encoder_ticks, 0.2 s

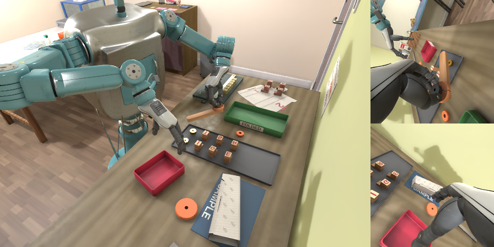R joints 115 52 -103 121 -120 72 -104, 532 -198 156, 0 0 -100, 100 0 0, 96, tips 15 -12 123, 24 105 124, 6 106 125. L joints 57 38 -37 117 71 -80 -39, 497 120 122, 34 0 -94, -1 100 0, 17, tips 15 -32 123, 24 -65 125, 5 -63 124. Torso joints 219. Base. Camera 915 -522 623, -53 57 -63, 74 67 -3
3357,2637,880,3428,680,2870,866,96,15,-12,123,24,105,124,6,106,125,2694,2479,1623,3383,2857,1135,1603,17,15,-32,123,24,-65,125,5,-63,124,219,0,0,2048

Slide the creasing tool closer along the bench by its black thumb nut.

3357,2637,880,3429,680,2869,867,96,15,-12,123,24,105,124,6,106,125,2695,2479,1622,3383,2857,1135,1604,2,19,-58,112,21,-46,117,5,-52,119,219,-8,-42,2119
